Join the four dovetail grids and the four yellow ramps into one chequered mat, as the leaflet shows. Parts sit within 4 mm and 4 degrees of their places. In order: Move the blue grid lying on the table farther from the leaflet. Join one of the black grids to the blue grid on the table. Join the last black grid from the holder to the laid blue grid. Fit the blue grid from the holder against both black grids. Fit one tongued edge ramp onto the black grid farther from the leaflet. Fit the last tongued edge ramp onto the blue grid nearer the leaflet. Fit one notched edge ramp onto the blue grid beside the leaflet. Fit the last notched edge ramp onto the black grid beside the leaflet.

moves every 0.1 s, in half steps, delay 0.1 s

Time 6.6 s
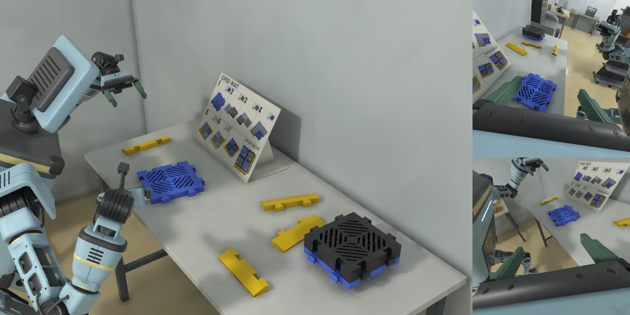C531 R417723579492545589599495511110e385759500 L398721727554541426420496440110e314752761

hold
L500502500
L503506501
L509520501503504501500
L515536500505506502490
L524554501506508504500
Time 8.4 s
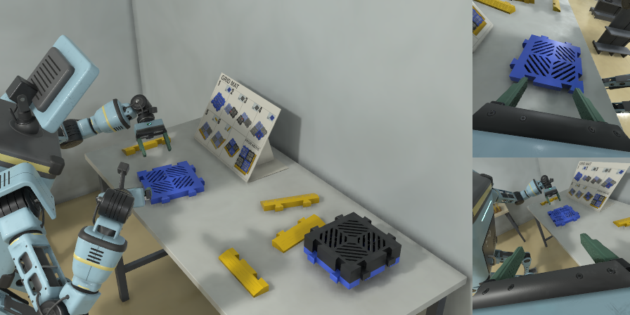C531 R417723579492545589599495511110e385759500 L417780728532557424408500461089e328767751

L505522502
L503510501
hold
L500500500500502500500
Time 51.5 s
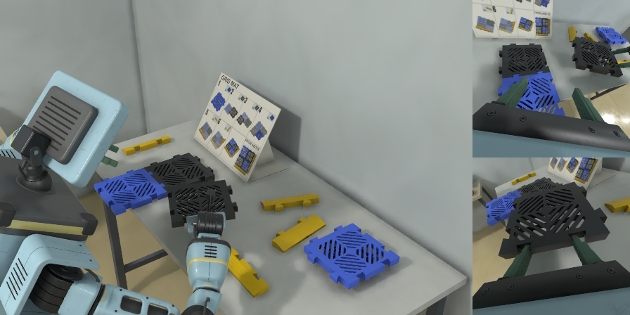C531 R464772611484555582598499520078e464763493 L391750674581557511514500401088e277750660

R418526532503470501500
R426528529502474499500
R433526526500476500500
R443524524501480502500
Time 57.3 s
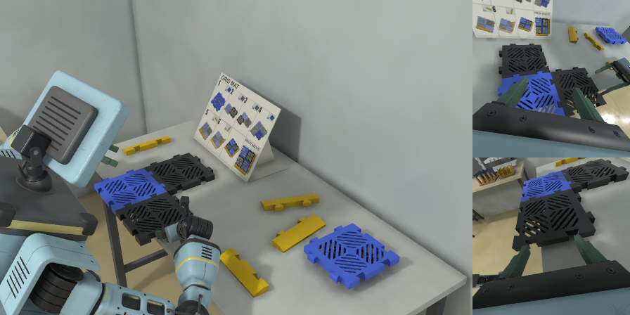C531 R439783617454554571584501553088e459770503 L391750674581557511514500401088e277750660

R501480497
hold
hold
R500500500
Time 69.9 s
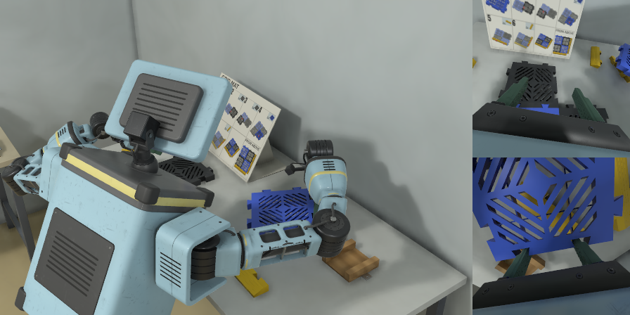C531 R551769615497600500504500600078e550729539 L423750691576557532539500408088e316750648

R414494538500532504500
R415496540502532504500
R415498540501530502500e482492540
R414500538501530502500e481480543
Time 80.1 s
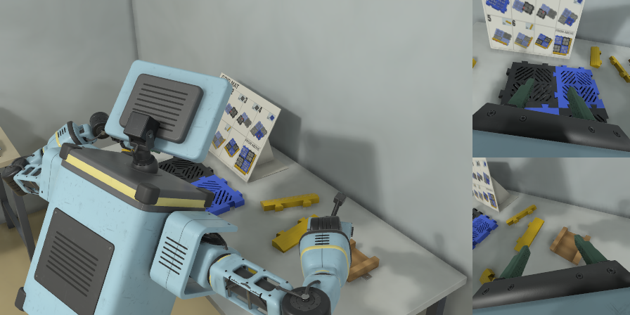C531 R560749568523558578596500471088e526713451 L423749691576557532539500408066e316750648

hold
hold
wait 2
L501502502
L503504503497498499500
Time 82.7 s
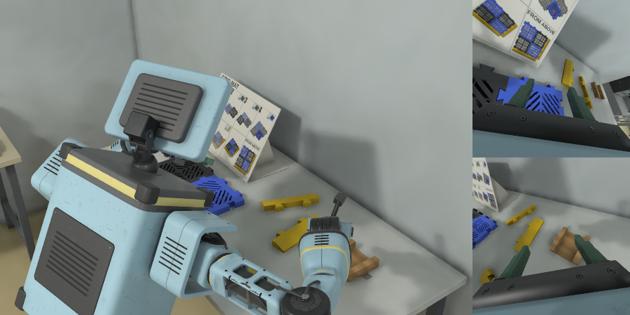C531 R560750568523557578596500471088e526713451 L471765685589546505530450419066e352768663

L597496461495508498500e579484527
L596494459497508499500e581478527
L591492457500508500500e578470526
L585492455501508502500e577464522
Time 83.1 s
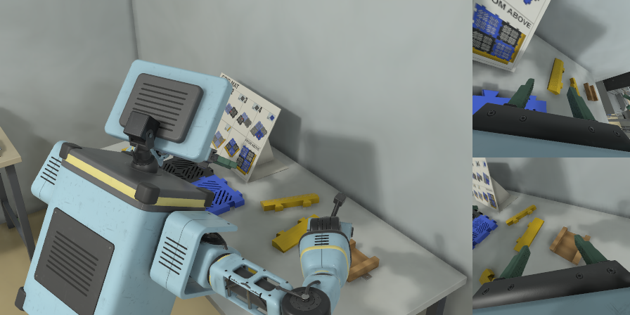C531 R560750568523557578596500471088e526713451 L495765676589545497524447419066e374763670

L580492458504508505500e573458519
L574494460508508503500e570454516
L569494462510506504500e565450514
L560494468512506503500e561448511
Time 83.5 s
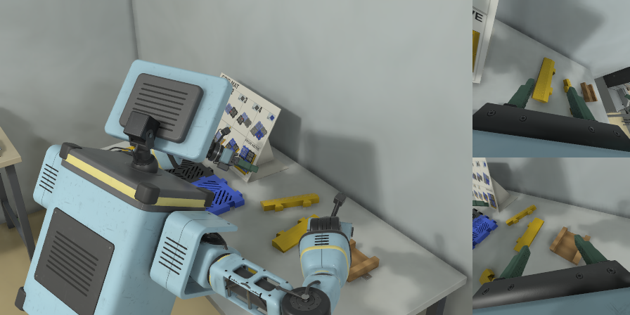C531 R560750568523557578596500471088e526713451 L510764668588548494521451416066e386756673

L554494473513504505500e555448507
L547494478515504505500e552448504
L542494482515502505500e546446502
L537496489515502505500e539450501
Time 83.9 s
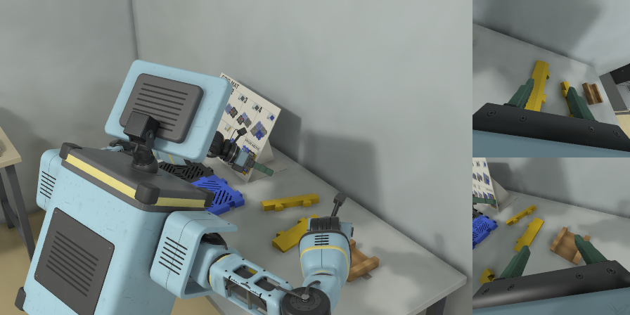C531 R560750568523557578596500471088e526713451 L521762663586551496520460410066e398745675

L530494494514502503500e534456499
L525494498514500503500e529460496
L522492501512500503500e524462496
L518494501510500502500e518468497
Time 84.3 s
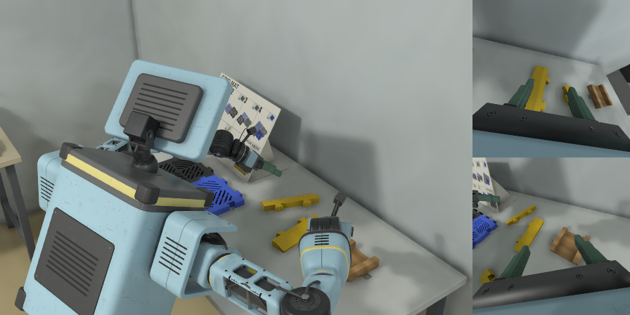C531 R560749568523557579596500471088e526713451 L528761661584554501520471407066e405735675

L514496503509500501500e516472497
L512494502509500501500e512478497
L507498501e512484497
L503498503503498501500
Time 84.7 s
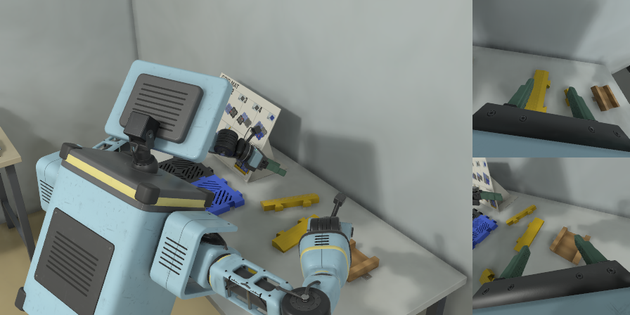C531 R560750568523557579596500471088e526713451 L531760662584554505520477405066e409729674

hold
hold
hold
L502506499
L502514499
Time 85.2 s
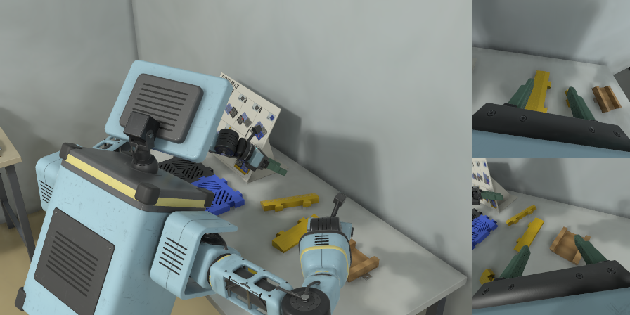C531 R560750568523557579596500471088e526713451 L531760662584555506521478405066e410728674

L502532499
L504550500
L506570500
L507576501e507540491
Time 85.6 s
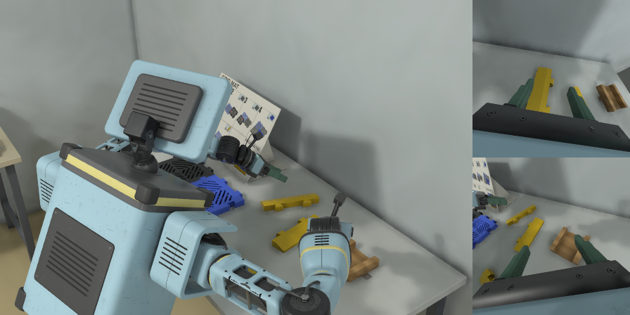C531 R560750568523557579596500471088e526713451 L532770662584555505521478405066e411735673

L507572501e506536489
L507558501e506532489
L504542498
L500522500
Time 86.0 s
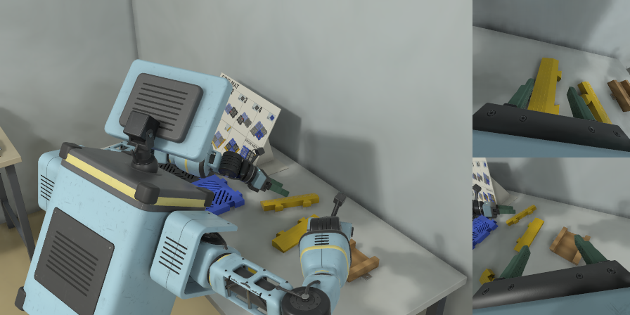C531 R560750568523557579596500471088e526713451 L533783662583555506521478405066e412740671

L500506500
hold
hold
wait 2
L501504502
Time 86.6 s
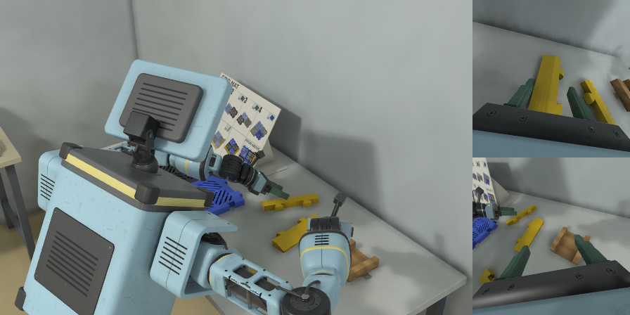C531 R560750568523557579596500471088e526713451 L533784662584555506521478405066e412742671

L504508505
L509516507500502500500
L517522508
L522522506
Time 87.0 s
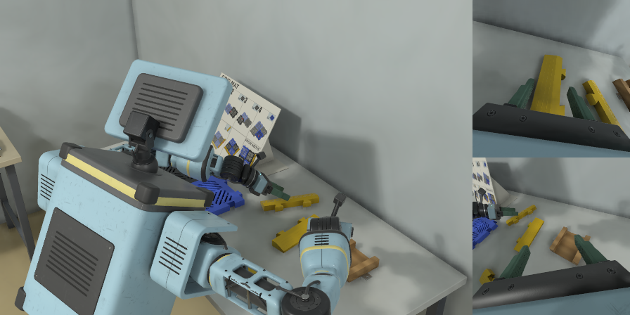C531 R560750568523557579596500471088e526713451 L535787663584555505520478405066e413743670

L525518502
L520512500
L512508502
hold
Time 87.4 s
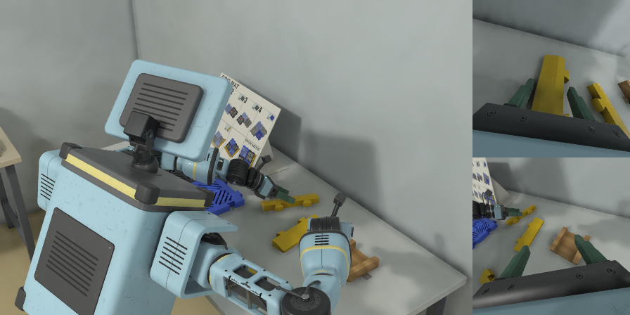C531 R560750568523557579596500471088e526713451 L539790664584555505520478405066e418744667

hold
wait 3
L502502499500498500500
L501504497500498500494
hold
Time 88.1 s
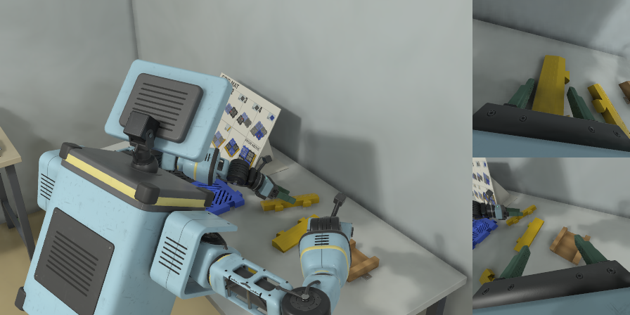C531 R560750568523557579596500471088e526713451 L539791664584555505521478405066e418744667

L500500500500500500494
hold
L500500500500500500494
hold
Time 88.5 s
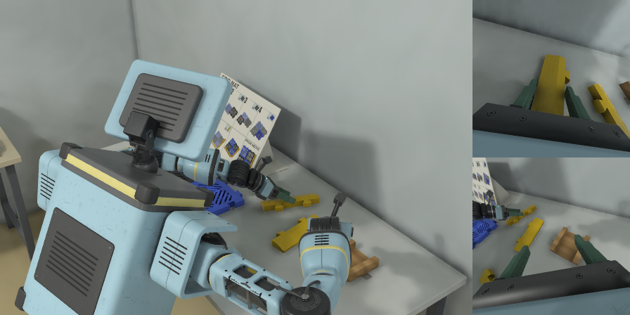C531 R560750568523557579596500471088e526713451 L540791664584555506521478405055e419745666

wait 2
L500498500500500500494
L500492500
L500486500
L497478499
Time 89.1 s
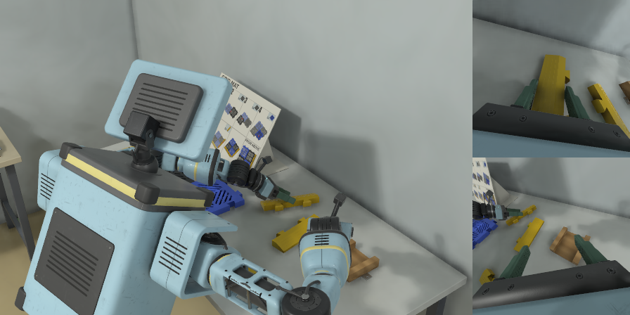C531 R560750568523557579596500471088e526713451 L540791663584555506521478405053e419745667

L494470496
L487458490e488478514
L483450485e481474517
L477446482e479474518
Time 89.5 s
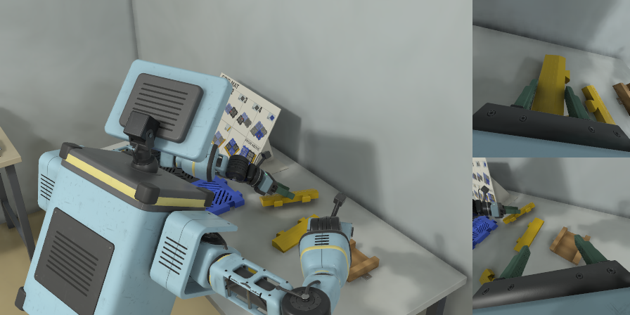C531 R560750568523557579596500471088e526713451 L538784662584555506521478405053e417742668

L474446479e479476518
L476454480e482480514
L482464484e489484509
L489478489e492490506
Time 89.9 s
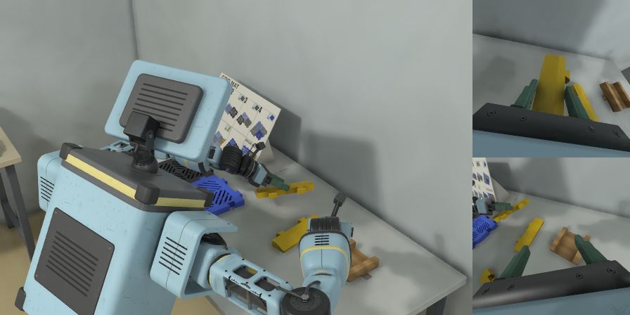C531 R560750568523557579596500471088e526713451 L533773658583555506521478405053e413737672

L496490495e496496502
Le498500501
L500498500
hold
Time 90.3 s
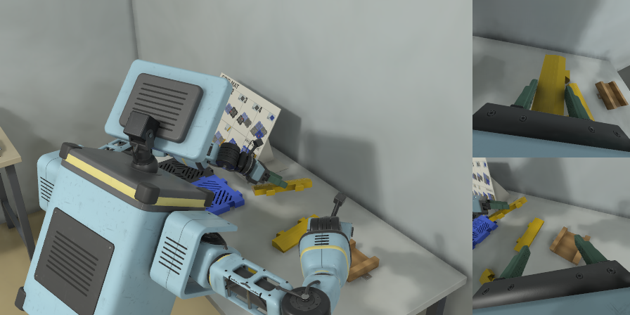C531 R560750568523557579596500471088e526713451 L532770657584555506521478405053e411735673

R500498500
hold
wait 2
B500503496
B500508490
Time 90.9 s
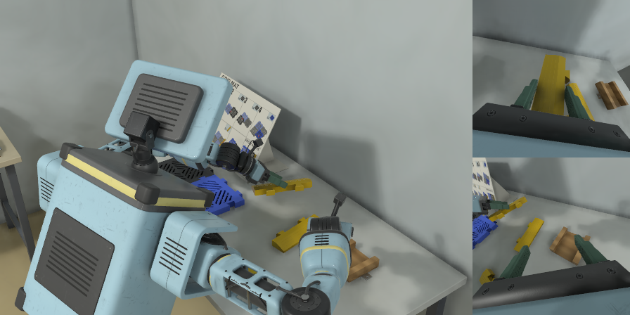C531 R560749568523557579596500471088e526713451 L532770657584555506521478405053e411735673

B501514483
B502520476
B502525470
B502529465
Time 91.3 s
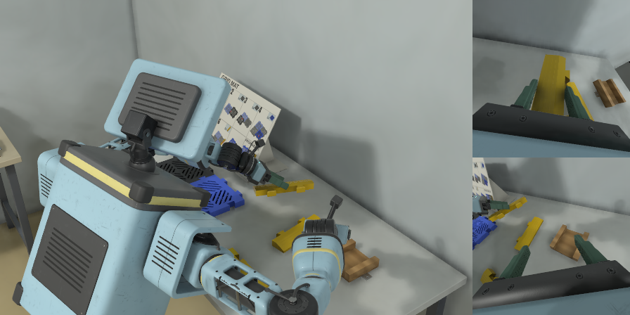C531 R556750564528557577594500466088e513713449 L534770655584555501515478404053e415735678

B503532461
B504534458
B504536457
B503536457
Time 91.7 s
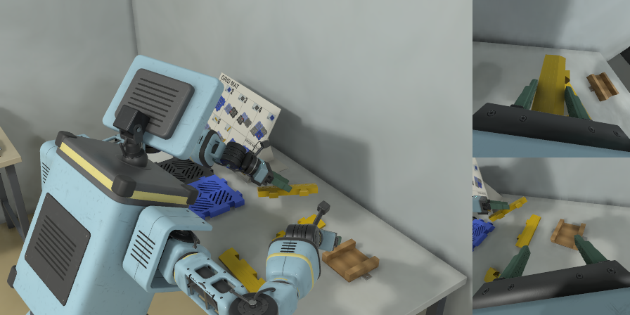C531 R550749558536557574590500456088e497713448 L536770651583555492505478403053e420735685

B503535457
B503533459
B503531462
B503527467
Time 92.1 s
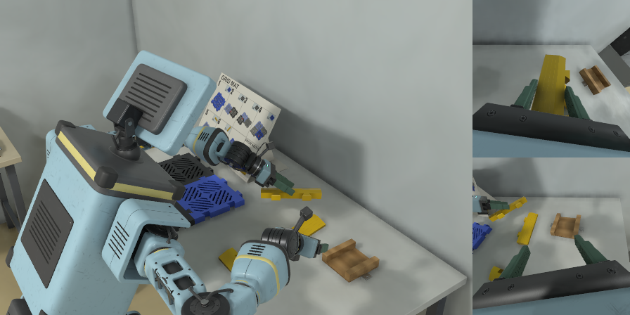C531 R540749552545557569584500445088e475713450 L539770645582555482493478403053e428735695

B502523472
B501518478
B501512485
B501506492
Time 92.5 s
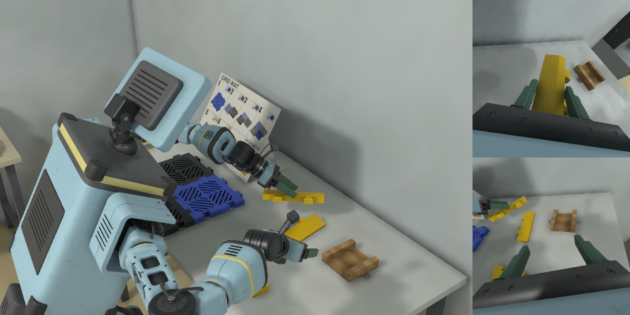C531 R534749549551557564579500438088e459713452 L541770642580555474484478404053e435735700

B500503496
B498506493
B496511486
B494518477
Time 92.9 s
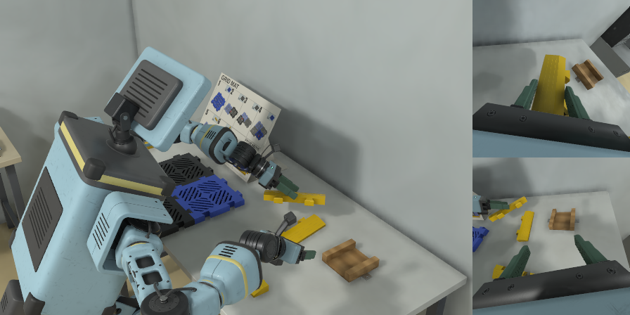C531 R533750547552557563577500436088e456713453 L542770640579555473482478404053e436735701

B492524470
B491528465
B490532460
B489535457
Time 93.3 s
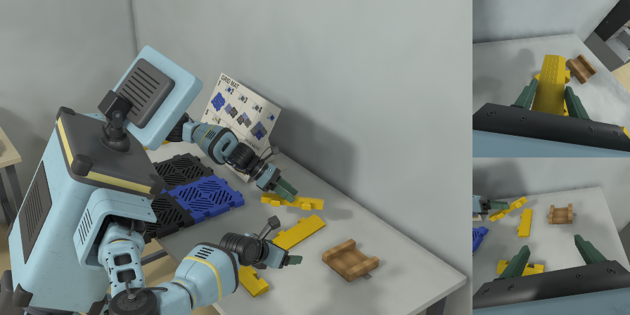C531 R522750543557557559572500430088e438713455 L539770634577555466474478406053e439735704

B489536455
B489536454
B490535455
B490533458
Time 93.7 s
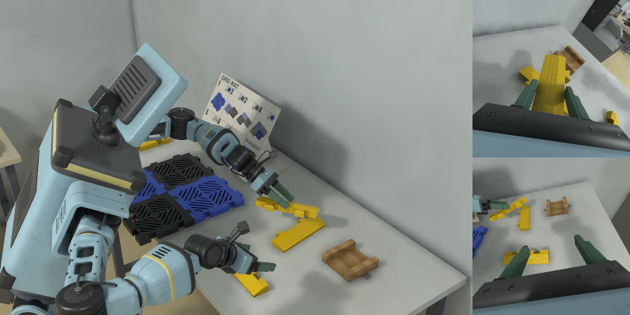C531 R505749537564557551562500421088e410713461 L534770625571555456462478410053e445735708

B491531461
B491527466
B493522472
B495516479
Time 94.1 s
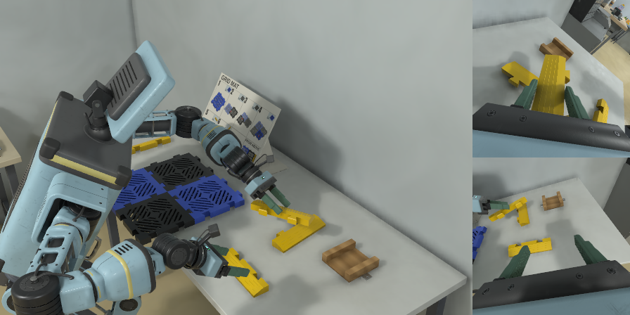C531 R490749534570557543552500415088e386713470 L529770618566555448452478415053e450735710

B497511486
hold
hold
hold
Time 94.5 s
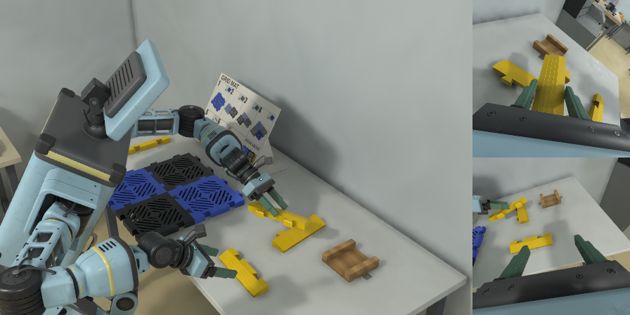C531 R484749533572557539548500412088e378713474 L527770616563555445448478418053e453735711

hold
hold
hold
hold
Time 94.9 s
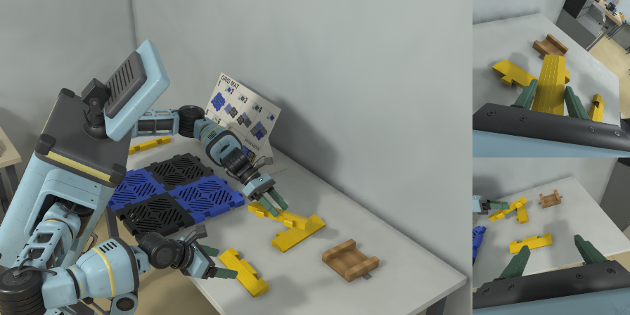C531 R485749533572557540548500412088e378713473 L527770616563555445448478417053e453735711

hold
L497500499
L495500498500504500500
L488500492500508500500
L479502487500512500500
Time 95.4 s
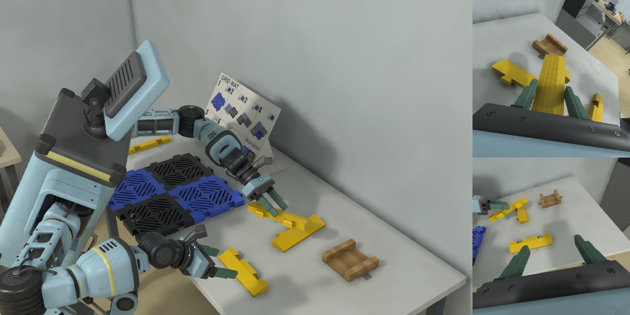C531 R485749533572557540548500412088e378713473 L527770615563555445447478418053e453735711

L466504482500520500500
L455504476500526500500
L444504471500532500500
L437506468503536501500e500478506
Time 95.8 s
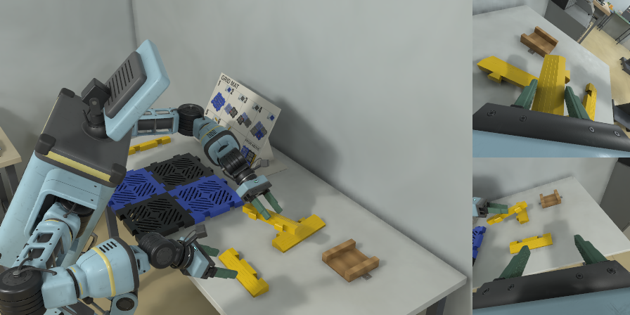C531 R485749533572557540548500412088e378713473 L520770611555554436436478426053e452734713

L431506471501536502500e500474506
L428506474500538500500
L426508479500538500500
L425508482500538500500
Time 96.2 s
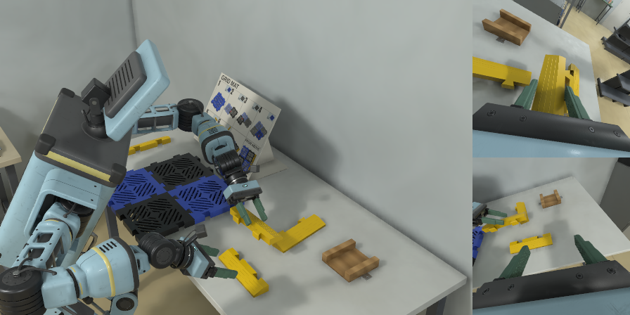C531 R485749533572557540548500412088e378713473 L506771605536555424419478446053e452730715

L421506483500538500500
L421506488500538500500
L421506492502538499500
L422508496502538499500
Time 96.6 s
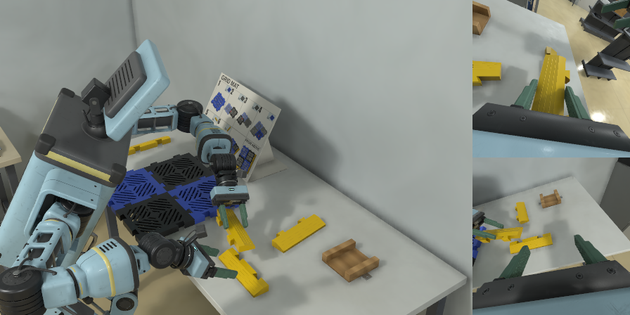C531 R485749533572557540548500412088e378713473 L489773601514554417407478470053e451733717

L424508500500540500500
L425508503501538502500
L427508507501538502500
L428506509500538500500
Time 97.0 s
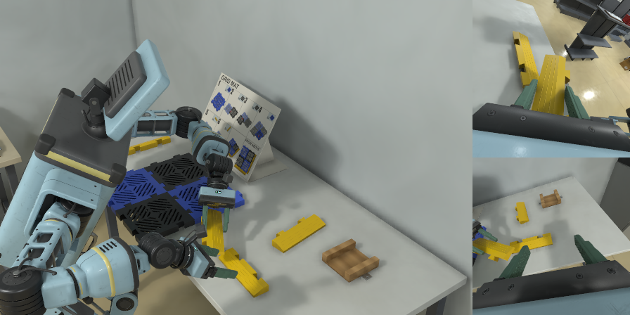C531 R485749533572557540548500412088e378713473 L473774601490555417402478497053e449740717

L429508513500538500500
L433508515500538500500
L436508518500538500500e498510496
L441508520500538500500e500506496
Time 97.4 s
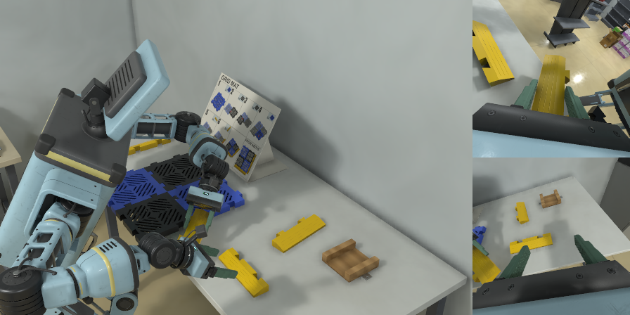C531 R485749533572557540548500412088e378713473 L456776604465555424406479528053e448745717

L445510523500538500500
L450510526501538502500
L457510527503538501500
L463512526502536499500
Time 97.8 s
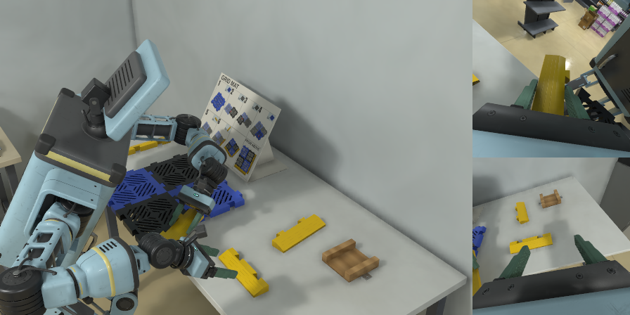C531 R485749533572557540548500412088e378713473 L445778608447554435416479550053e448747716

L470512526500536500500
L478512525500536500500
L487514521500534500500
L492514517500530500500
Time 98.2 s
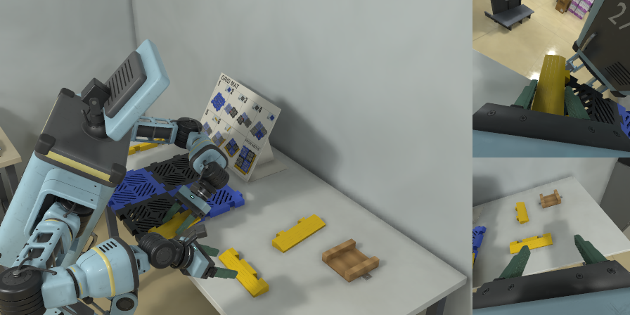C531 R485749533572557540548500412088e378713473 L439780613432555451432479571053e449748712

L498510512501522502500
L501506508500516500500
L502504504502510499500
L501502502502504499500
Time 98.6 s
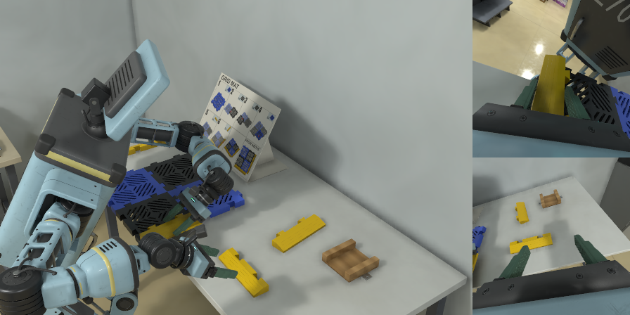C531 R485749533572557540548500412088e378713473 L438782616424554464446479582053e450749707

L502502499
hold
L500500500
hold
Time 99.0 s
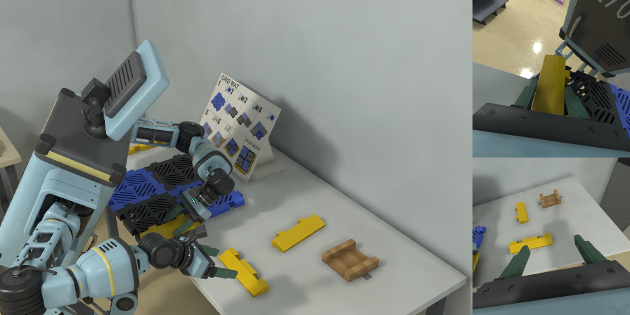C531 R485749533572557540548500412088e378713473 L438783616424555466448479583053e451749706

hold
L499498498498500501500
L498498496496500500500
L500496494494500500500
L500496494
L498498496498498501500
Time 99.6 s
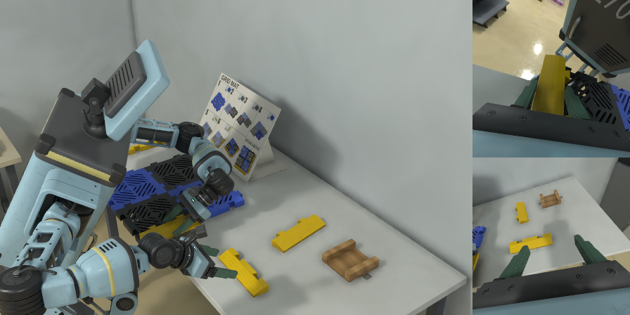C531 R485749533572557540548500412088e378713473 L438782616424554464448481583053e451750706

L499500498
hold
hold
hold
L500502500
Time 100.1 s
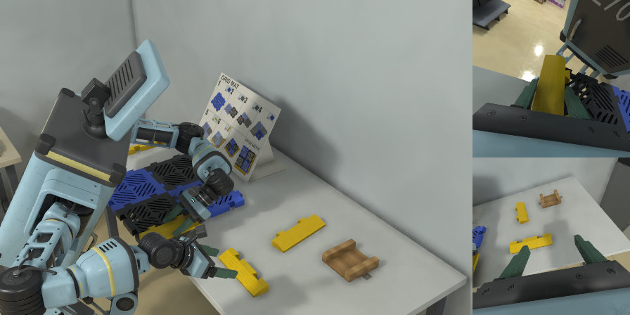C531 R485749533572557540548500412088e378713473 L438782615424553463447482583053e450750706

L500504500500502500500
L500508500
L502510499
L500512500
